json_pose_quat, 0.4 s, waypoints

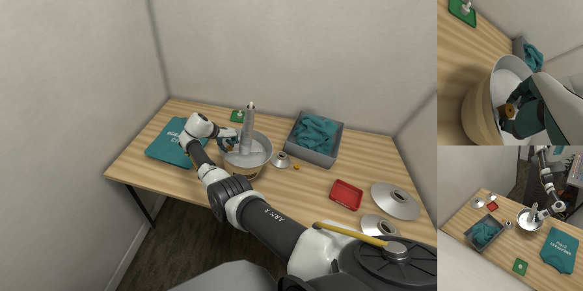R 581 -301 143, -21 -20 -96, 31 -94 13, 13, tips 15 26 124, 15 65 125, 7 43 74, -10 40 65, -21 39 59. Base. Head -23 46. Camera 68 -34 750, 64 -27 -72, -39 -92 0
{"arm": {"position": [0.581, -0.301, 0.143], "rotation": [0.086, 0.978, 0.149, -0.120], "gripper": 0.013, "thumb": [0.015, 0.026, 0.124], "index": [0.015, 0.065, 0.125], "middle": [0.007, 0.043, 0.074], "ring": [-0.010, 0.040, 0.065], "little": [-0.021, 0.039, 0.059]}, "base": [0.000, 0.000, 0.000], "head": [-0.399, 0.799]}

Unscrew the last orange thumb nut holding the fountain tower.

{"arm": {"position": [0.580, -0.300, 0.143], "rotation": [0.141, 0.872, 0.454, -0.120], "gripper": 0.000, "thumb": [0.017, 0.048, 0.118], "index": [0.018, 0.048, 0.119], "middle": [0.007, 0.043, 0.068], "ring": [-0.010, 0.040, 0.061], "little": [-0.020, 0.040, 0.056]}, "head": [-0.397, 0.799]}
